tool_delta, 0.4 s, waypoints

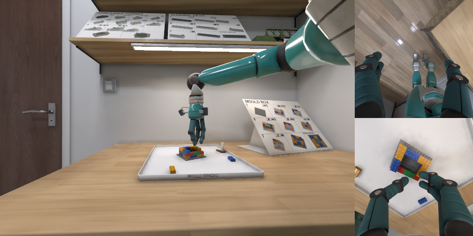R 79 91 481, 2 100 4, 54 -4 84, 21, tips 0 -19 145, 12 18 147, -12 18 147. L -377 -58 59, 0 100 0, 70 0 72, 126, tips 0 75 145, 12 -74 147, -12 -74 147. Base. Head -46 0. Camera 161, 0 0 100, 100 0 0

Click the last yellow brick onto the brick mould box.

R500455507502503429501t500500500i500500500m500500500 L500500500 B500500500 E501500
